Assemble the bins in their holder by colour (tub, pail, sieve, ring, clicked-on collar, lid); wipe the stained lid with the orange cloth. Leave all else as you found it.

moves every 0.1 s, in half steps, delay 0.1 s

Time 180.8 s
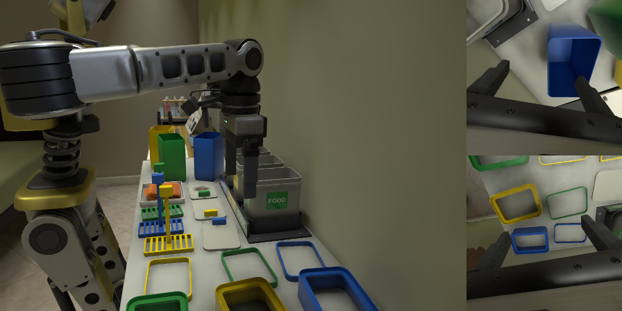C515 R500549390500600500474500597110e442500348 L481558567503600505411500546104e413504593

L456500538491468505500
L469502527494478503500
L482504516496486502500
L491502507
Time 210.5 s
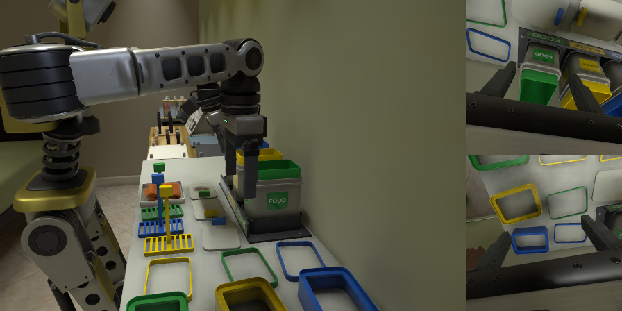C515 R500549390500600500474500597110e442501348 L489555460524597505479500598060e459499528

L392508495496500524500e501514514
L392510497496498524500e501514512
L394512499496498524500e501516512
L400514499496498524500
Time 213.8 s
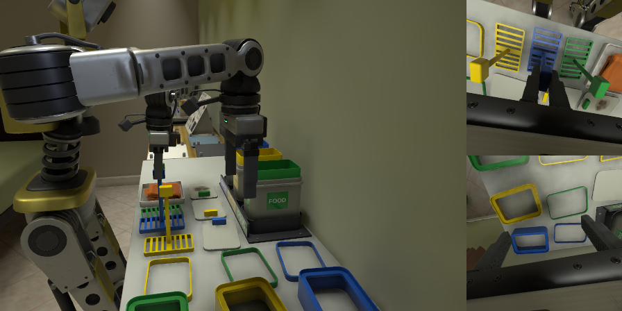C515 R500549390500600500474500597110e442501348 L448567461493600498477500597015e458511534

L544428545
L547426547
L549424549
L549426549e488452541
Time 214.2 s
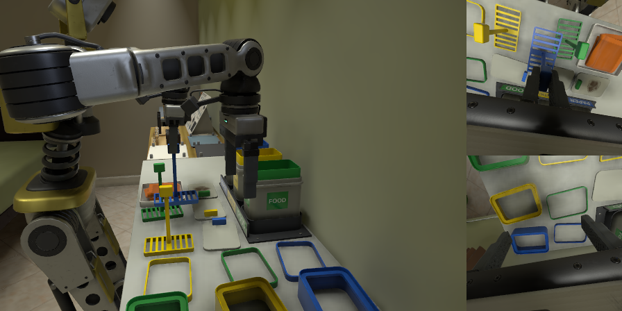C515 R500549390500600500474500597110e442501348 L457552470493600498477500597015e457504542

L551428552e486454539
L553428554e487466533
L554434558502502500500e482456534
L556440560e478448534
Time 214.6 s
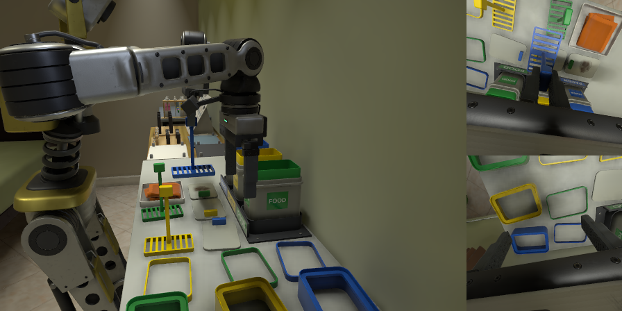C515 R500549390500600500474500597110e442500348 L470535484493600499478500598015e453492552

L558446564500500500500e479458530
L559454569e477460530
L561466573e479468526
L562474577
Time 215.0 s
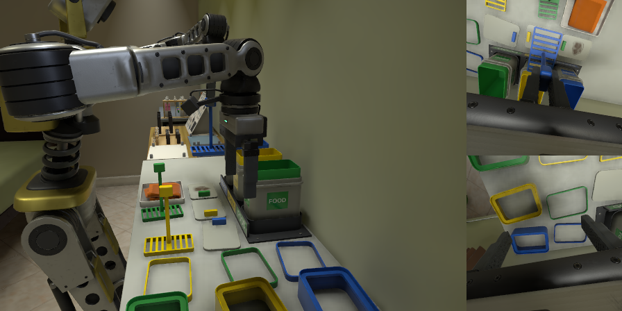C515 R500549390500600500474500597110e442500348 L483524499493600498478500598015e448484559

L562486579
L564494581
L562502583
L560506581
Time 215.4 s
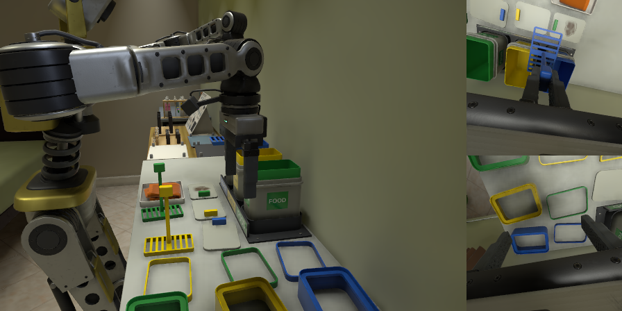C515 R500549390500600500474500597110e442500348 L497522517492600498478500598015e447485562

L558510579
L553510570500502498500
L539508550
L523506531
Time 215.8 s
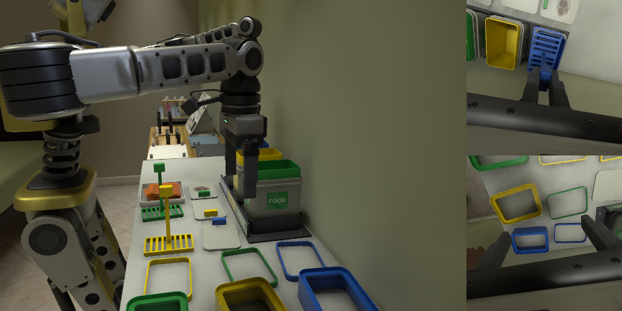C515 R500549390500600500474500597110e442500348 L508524531493600498479501598015e448486561

L511504511
hold
hold
hold
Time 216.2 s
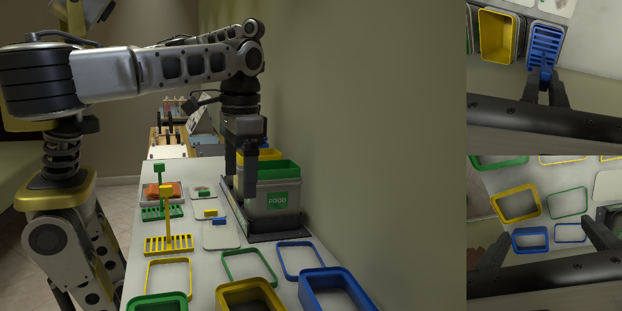C515 R500549390500600500474500597110e442500348 L510525533493600498479500598015e448487560

hold
L498506500
L498514500
L498520500e500502504
L498526500
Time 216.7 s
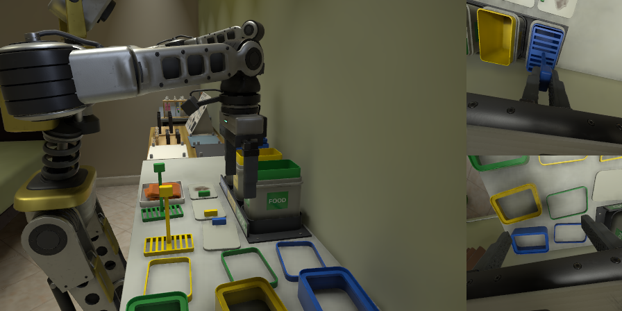C515 R500549390500600500474500597110e442500348 L509528533493600498479500598015e448487561

L500532500
L500544502
L500562502
L500576500
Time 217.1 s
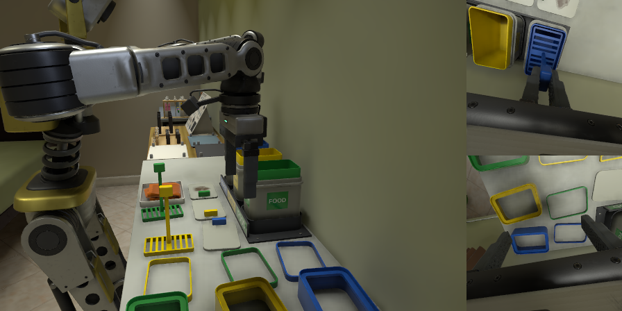C515 R500549390500600500474500597110e442500348 L509538533493600498479500598015e447492563

L500582500
L500582500
L500582500e502536502
L500580500e502530500
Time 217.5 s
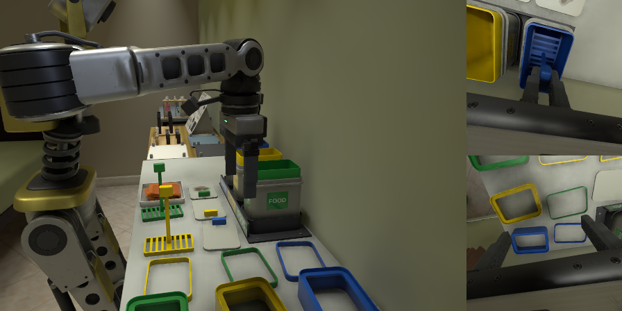C515 R500549390500600500474500597110e442500348 L509554533493600498479500598015e447499564

Re500500502 L500566500
L500550500
L500534500
L500526500
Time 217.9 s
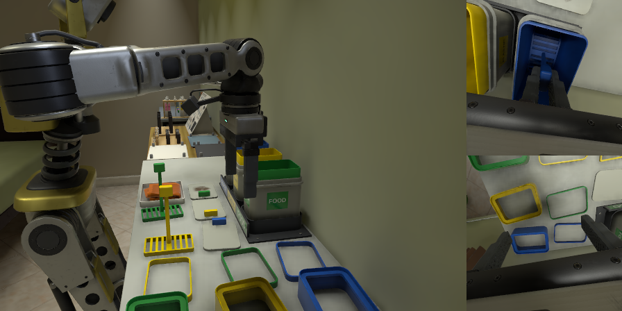C515 R500549390500600500474500597110e442500348 L509567533493600498479500598015e448505564

L500512500
hold
hold
L500502500500500500527
hold
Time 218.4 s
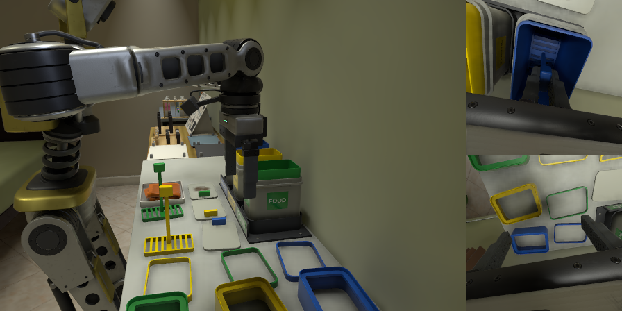C515 R500549390500600500474500597110e442500348 L509569533493600498479500598015e448507564

hold
hold
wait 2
L500486500
L498470498
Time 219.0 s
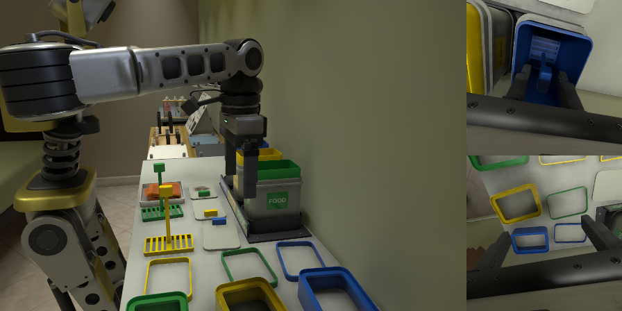C515 R500549390500600500474500597110e442500348 L509569533493600498479500598042e448506564

L483456490500508498500
L466450482500518496500
L451450473501526494500
L439456463501532494500
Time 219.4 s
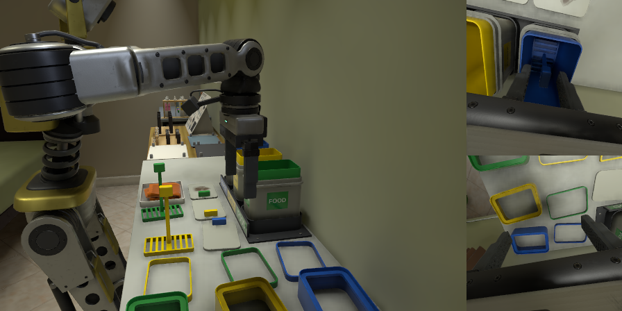C515 R500549390500600500474500597110e442500348 L506561531495600499485500599042e445503567

L437464453501536494500
L439472447501536494500
L444480438499534494500
L449488428499534494520e507488491
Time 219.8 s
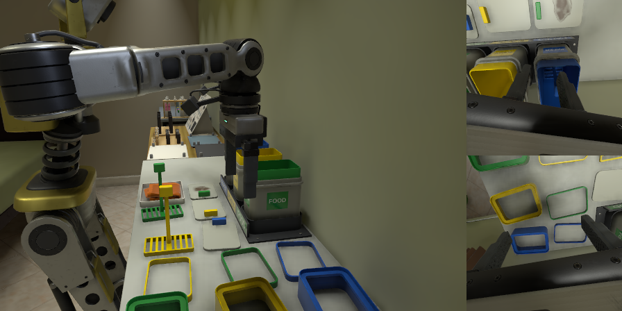C515 R500549390500600500474500597110e442500348 L491552520501600500515500599042e441499573

L456494423499536494500
L460498421497536494500
L464502420495534493500
L466504418497534494500
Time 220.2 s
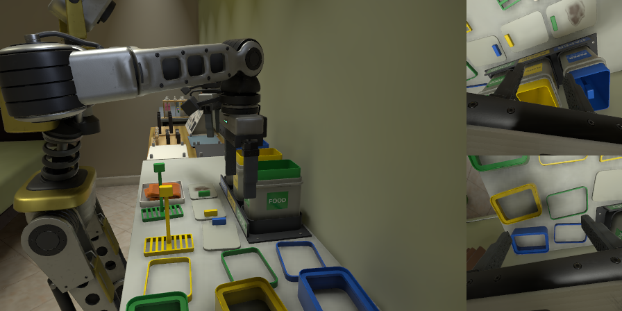C515 R500549390500600500474500597110e442501348 L481551503506600497541500591062e445498568

L467506416497534494500
L469508416494534495500
L471508416494536495500
L471510416494536495500e526502448
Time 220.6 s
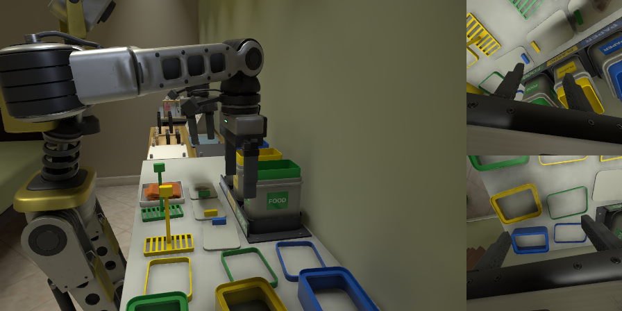C515 R500549390500600500474500597110e442501348 L474552484510599492563500578062e451500557

L471512414494534495500
L471510414492534495500
L471510414492534495500
L473510415492534495500
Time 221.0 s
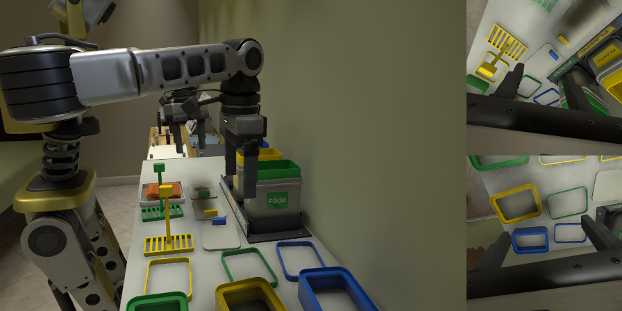C515 R500549390500600500474500597110e442501348 L467555466510598485582500558062e456501544

L471512414492536495500
L471512416492536497500
L472512421492532497500
L473512429492528497500
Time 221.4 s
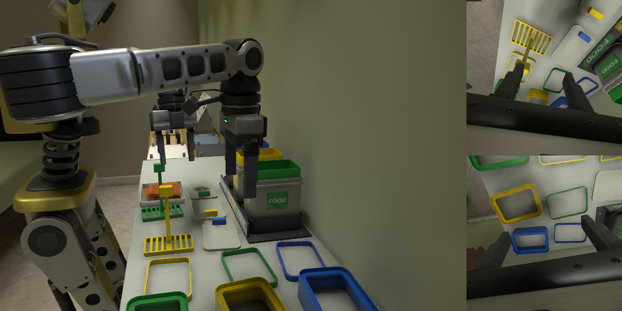C515 R500549390500600500474500597110e442501348 L461557449508597478593500537062e459504533

L479508448494522499500
L489506469496514500500
L495504485
L498502496500502500500
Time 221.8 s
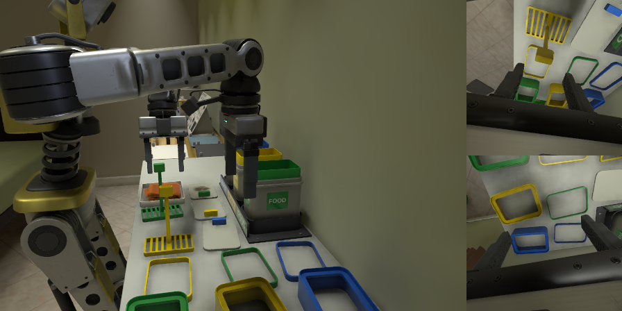C515 R500549390500600500474500597110e442501348 L457559437505596473598500520062e459507523

hold
hold
L500512500
L498528502
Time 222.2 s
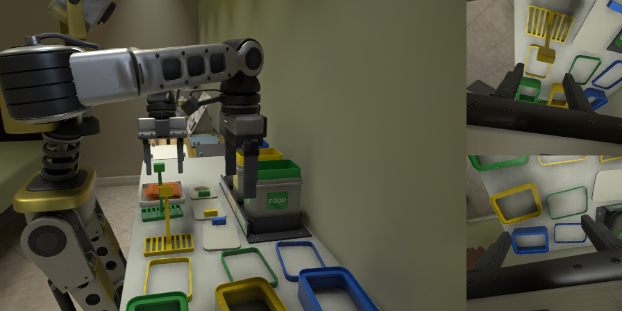C515 R500549390500600500474500597110e442501348 L457560436505596473598500520062e459507523

L498546502500502500500e498516500
L500556502
L500548500
L500532500
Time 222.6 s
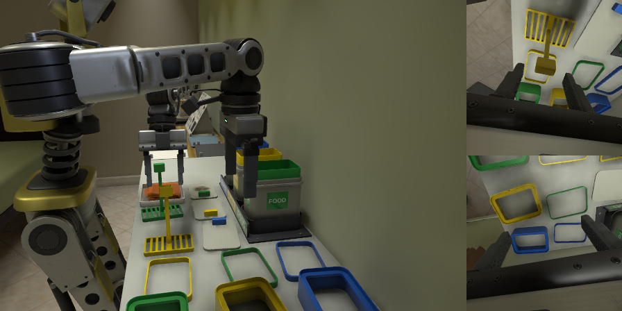C515 R500549390500600500474500597110e442500348 L456570437505596473598500519062e458512523

L500514500
hold
L500500500
hold
L500500500500500500463
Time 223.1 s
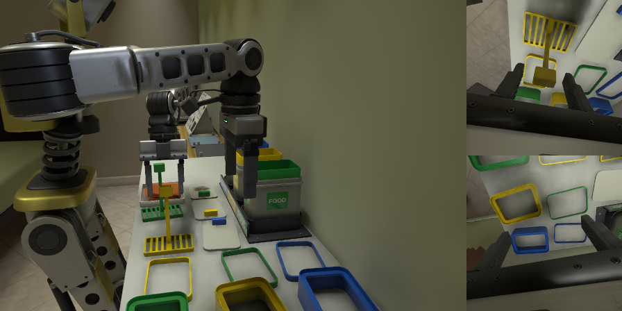C515 R500549390500600500474500597110e442500348 L456573437505596473598500519062e458513523

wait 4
L500500500500500500492
hold
hold
L502486502
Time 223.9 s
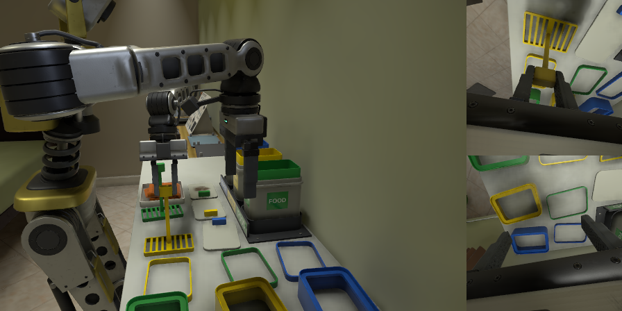C515 R500549390500600500474500597110e442500348 L456573437505596473598500519031e458513523

L505470509
L518450524
L532434540500498500500
L539426548
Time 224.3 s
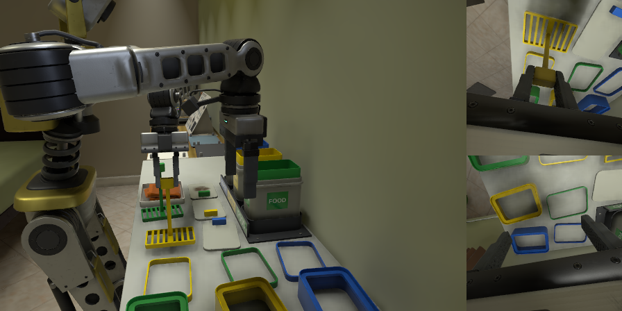C515 R500549390500600500474500597110e442500348 L459564440505596473598500519031e459508529

L541422553
L541420555
L543420555
L545422555e490458541
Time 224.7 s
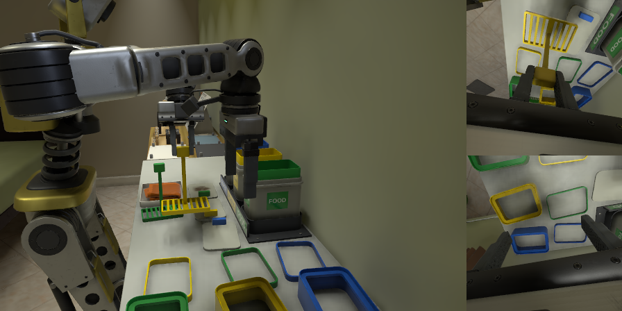C515 R500549390500600500474500597110e442500348 L468547452505596473598500519031e458500540

L546426557500498500500
L552432560
L558440562
L564448565
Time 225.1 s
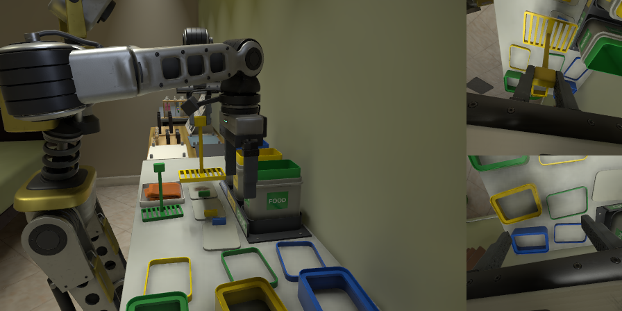C515 R500549390500600500474500597110e442500348 L479531465505596473598501520031e455493548

L567458567
L571470570500498498500
L575484570
L579496571e495496510
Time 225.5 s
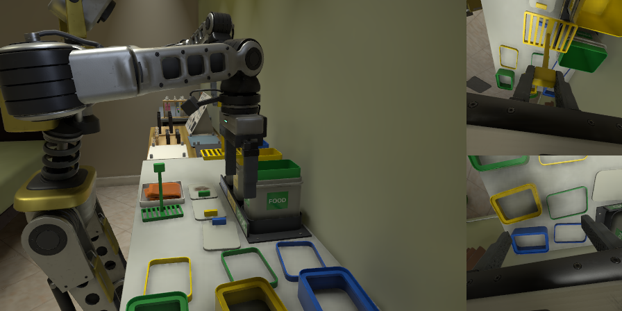C515 R500549390500600500474500597110e442500348 L494523480506596473598500521031e453492553

L579504569e500498500
L576506564e503498492
L568510557502498500500
L550508541
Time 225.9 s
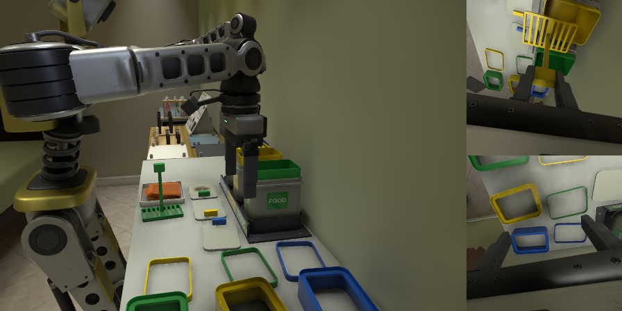C515 R500549390500600500474500597110e442500348 L509523493505596473598500521031e453491552

L532508525
L515504512
hold
hold
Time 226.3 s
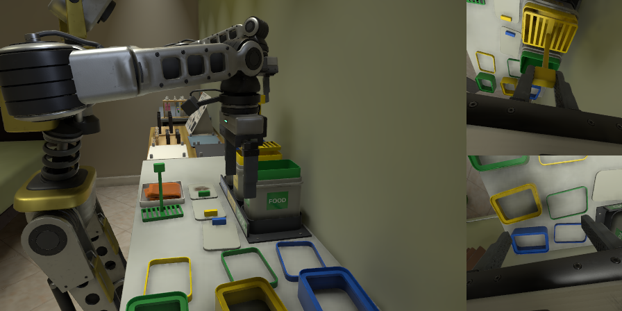C515 R500549390500600500474500597110e442500348 L517525500506596473598500522031e454491549

hold
hold
L498508500
L498514500
L500520500
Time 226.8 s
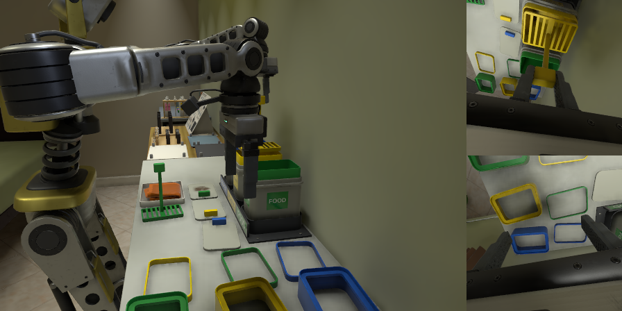C515 R500549390500600500474500597110e442500348 L517526500506596473598500522031e454492550

L500524500
L498534500
L500546500
L500562500
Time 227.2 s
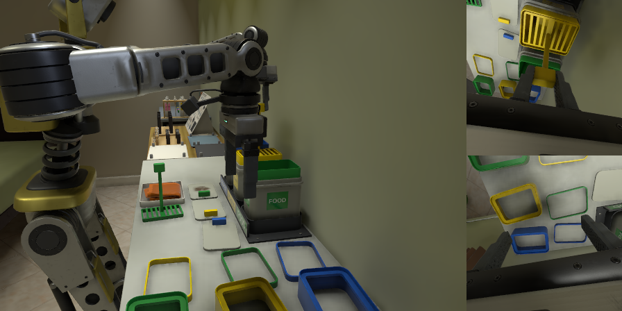C515 R500549390500600500474500597110e442500348 L517534500506596473598500522031e454497551

L500576500
L500582500e497536510
L500584500
L500582500
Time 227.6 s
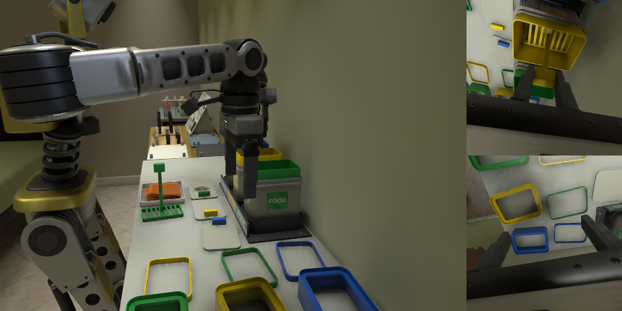C515 R500549390500600500474500597110e442501348 L517549500506596474598500522031e453503553

L500578500
L500566500
L500552500
L498536500
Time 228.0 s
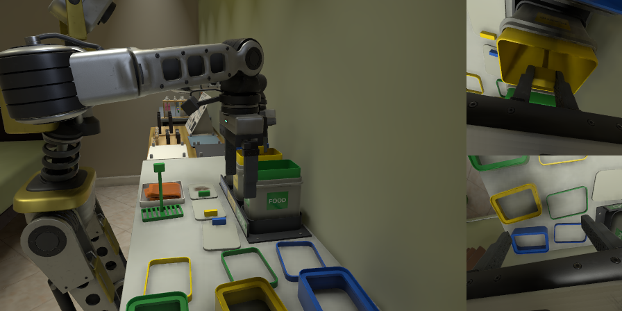C515 R500549390500600500474500597110e442501348 L517566500506596473598500522031e453513553

L500524500
L500512500
hold
hold
L500502500500500500527
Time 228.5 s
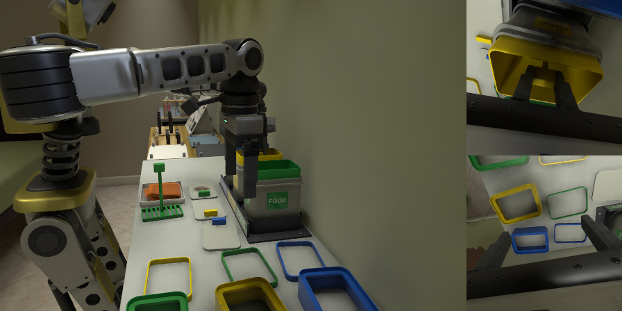C515 R500549390500600500474500597110e442501348 L517569500506596473598500522031e453515553

hold
hold
hold
hold
hold
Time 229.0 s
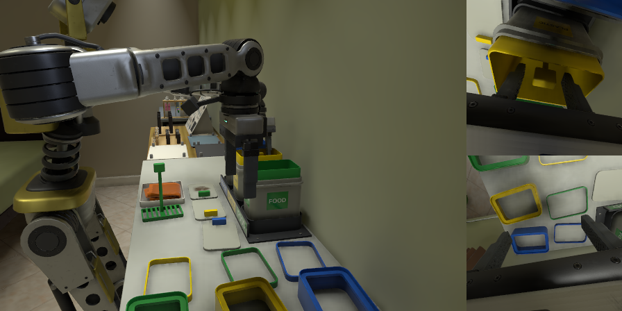C515 R500549390500600500474500597110e442501348 L517570500506596473598500522058e453515553

R493500511 L500486500
R483500526 L498468502
R469502551e508490503 L490448515e494470521
R456506572 L483438532e486466537
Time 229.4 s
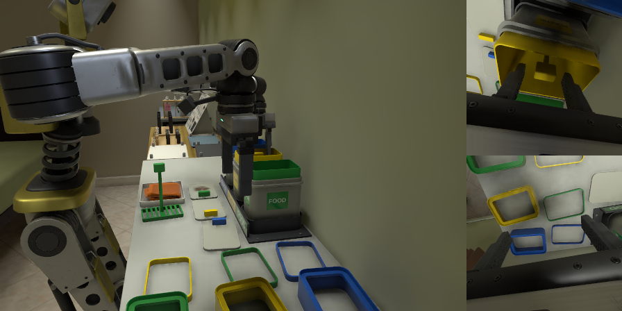C515 R497549394500600500474500597110e442501348 L517565500506596473598500522058e453513553

R447510583500498500500 L468448559502500500500e474472558
R445512587 L454466578504500502500
R444512589 L448478589506500503500
R444512589500498500500e553484532 L448484591508500503500
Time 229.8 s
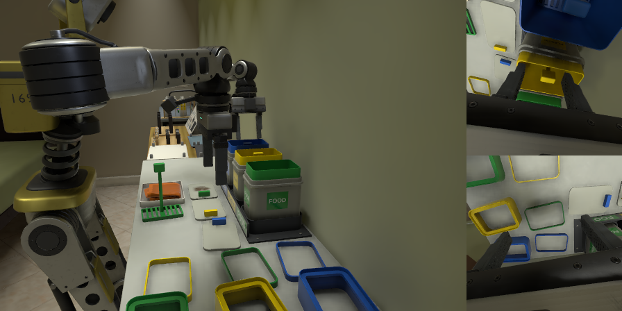C515 R486551413500600500473500596110e448499351 L509555514506597475598500522058e447507565

R444512589e560480539 L448490591508500503500
R444512589502498500460e567478553 L446492591508500503500
R444512589502498500460 L446494591508500503500
R444510589502500500460 L446494591508500503500
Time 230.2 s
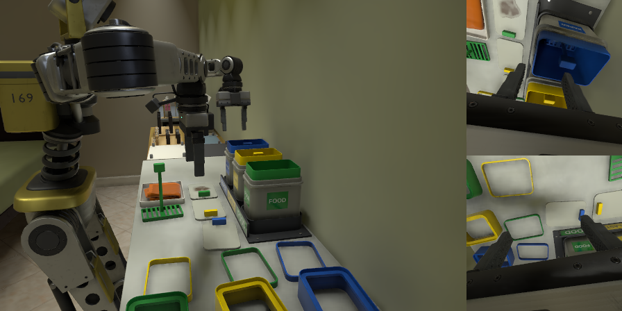C515 R474554433501600500471501596093e461495360 L497552535504598481598500522058e434506580

R444510589502500502465 L444494589508502503500
R444510589500498502500 L442494588508502503500e429488543
R444510589500498500500 L442494588508500503500
R444508589 L442494588510500503500
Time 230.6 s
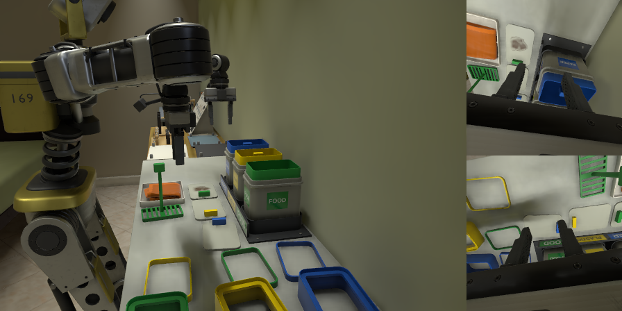C515 R460556455500600499470501595042e481492387 L483551557503599488598500522058e415504592

R444508589e539494629 L441494586510500501500
R444510589502498500500e527496629 L439492584508500501500
R447510585e513500622 L437492584508500503500
R452510577 L437494584508500503500
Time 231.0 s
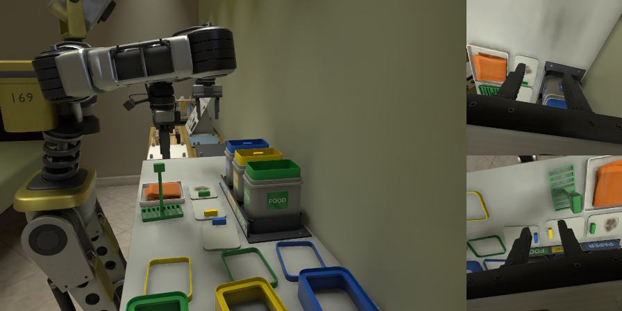C515 R448558474501600500470500595042e488491416 L469549576502600494598500522058e399502597

R464508557 L439496580508500503500
R478506534500498500500 L446498573508500503500
R492504515 L461500550506500503500
L475500532
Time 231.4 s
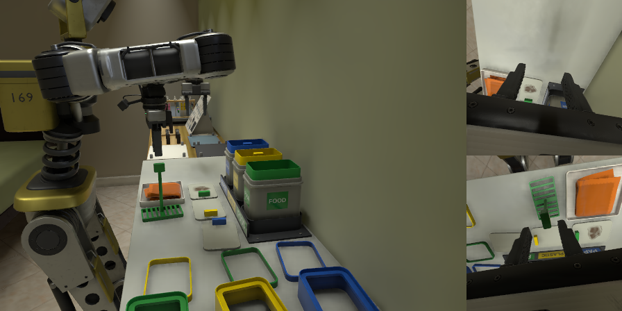C515 R442560483501600500469501595042e487492428 L459549590500600499598500521058e388502599

R500500498 L488500515502500500500
hold
hold
hold
R502512500
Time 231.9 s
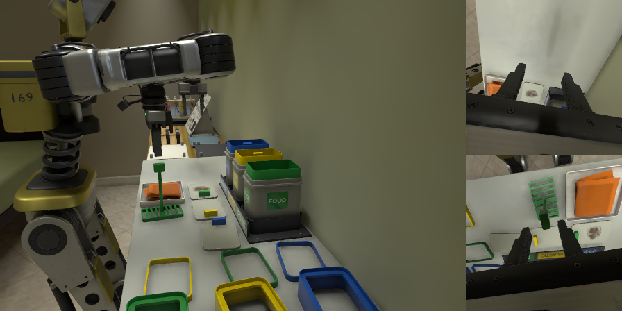C515 R442560483501600500469500595042e487492428 L456549593500600500598500521058e385502599

R502528502
R502542502
R500550500
R500544500
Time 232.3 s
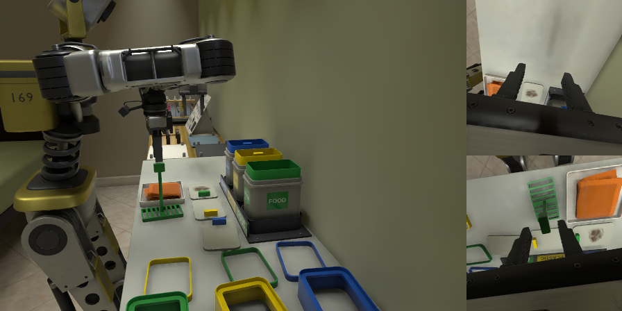C515 R443565483501600500469500595042e487496429 L456549593500600500598500521058e385502599

R500530500
R500514500
hold
R500500500
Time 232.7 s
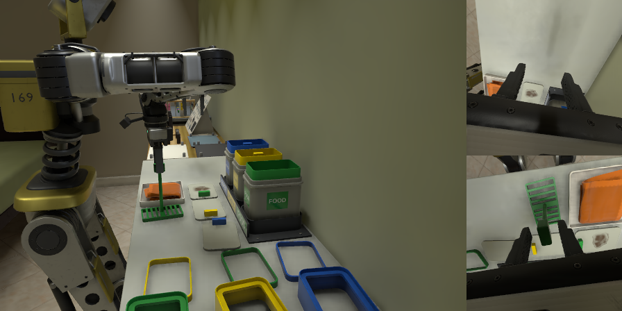C515 R443572483501600500469500595042e487500430 L456549593500600500598500521058e385502599

hold
R500500500500500500465
hold
hold
hold
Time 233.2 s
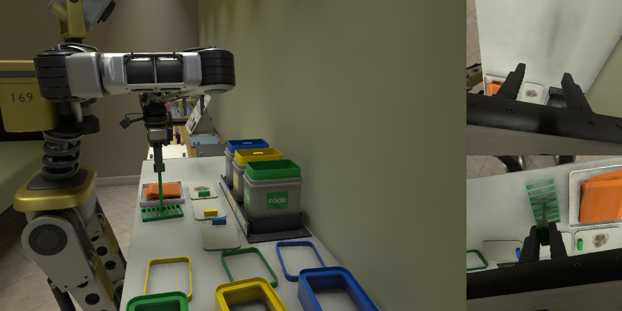C515 R443572483501600500469500595015e487500430 L456549593500600500598500521058e385502599

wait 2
R502488498
R508472497
R525452493
R542434486500502500500
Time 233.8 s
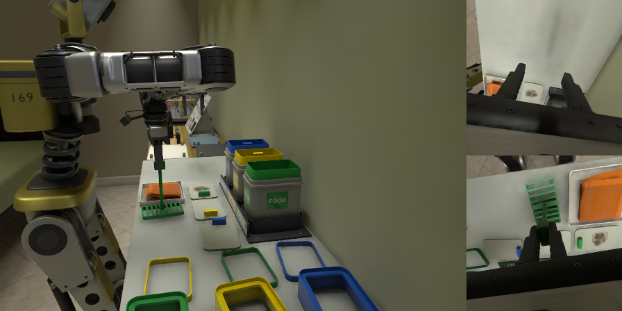C515 R444568483501600500469500595015e487496426 L456549593500600500598500521058e385502599

R552424481
R558420480500504500500
R560420482500504500500
R560420482500504500500
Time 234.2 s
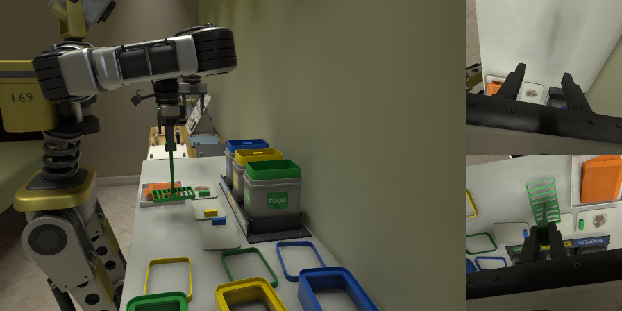C515 R456551479500600500471500596015e487487413 L456549593500600500598500521058e385502599

R564422481500504500500e485462450
R568426481500504500500
R572432481500504498500
R578440482498504498500
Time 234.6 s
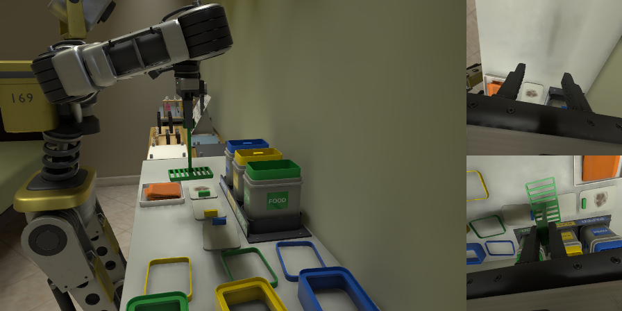C515 R468536475500600501473499596015e484482404 L456549593500600500598500521058e385502599

R586450483
R592460486500504500500
R596472486
R600484486500504498500
